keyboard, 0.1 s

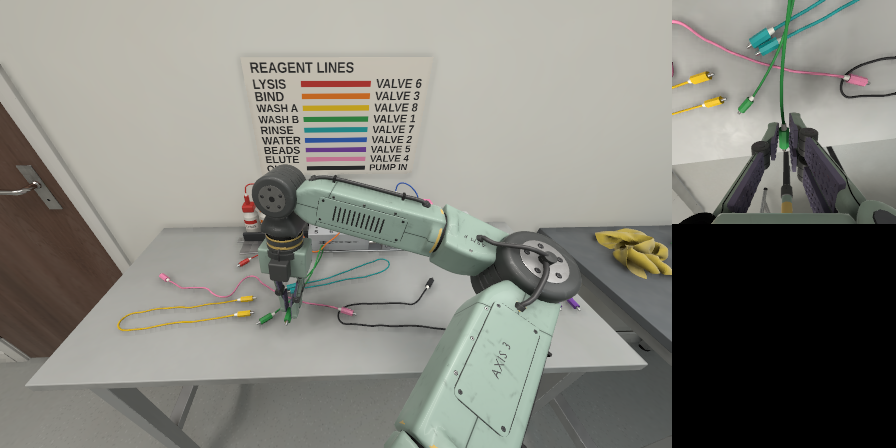R -93 429 321, -3 99 -11, 99 1 -14, 12. Base. Head 6 36. Camera 1364, 0 58 81, 100 0 0

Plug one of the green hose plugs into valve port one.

> d1 r18 w6 i4 q1 x12
